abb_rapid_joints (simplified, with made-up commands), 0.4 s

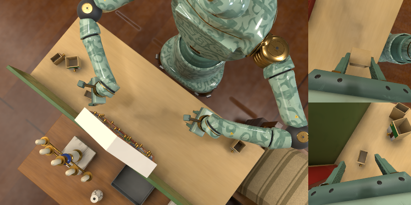R joints 100 32 -100 89 93 -107 143, 621 -241 107, 35 -39 -85, -75 -66 -1, 83. L joints 103 59 -100 124 114 -77 4, 431 184 115, 4 -31 -95, -99 -16 1, 51. Torso joints 255. Base. Camera 569 84 1335, -8 -6 -100, -62 79 0
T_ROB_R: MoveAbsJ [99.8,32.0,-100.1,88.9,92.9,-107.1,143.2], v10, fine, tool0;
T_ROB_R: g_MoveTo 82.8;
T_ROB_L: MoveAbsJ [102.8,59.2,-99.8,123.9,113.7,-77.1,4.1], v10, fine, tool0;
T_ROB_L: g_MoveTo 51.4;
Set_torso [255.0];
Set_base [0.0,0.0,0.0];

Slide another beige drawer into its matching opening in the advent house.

T_ROB_R: MoveAbsJ [94.6,45.5,-92.4,96.4,84.3,-84.5,91.3], v150, fine, tool0;
T_ROB_L: MoveAbsJ [115.8,24.2,-116.6,106.4,131.1,-105.5,33.6], v400, fine, tool0;
T_ROB_L: g_MoveTo 41.4;
Set_base [-0.1,0.0,0.0];
